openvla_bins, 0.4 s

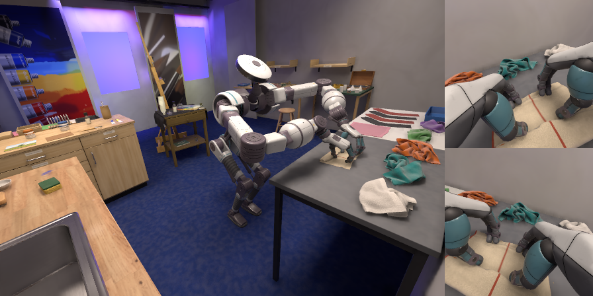R 688 53 1175, 36 77 53, 64 21 -74, 48, tips 21 24 154, 30 93 155, 6 92 154. L 764 22 1229, -13 98 16, -63 -20 75, 46, tips 22 -26 153, 30 -93 155, 6 -92 154. Base. Camera 1407, -8 -91 -41

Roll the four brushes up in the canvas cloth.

125 127 131 128 128 128 124 128 127 128 128 128 128 128 129 128 125 127 132 129 127 129 131 128 131 128 128 128 128 128 126 128 128 128 128
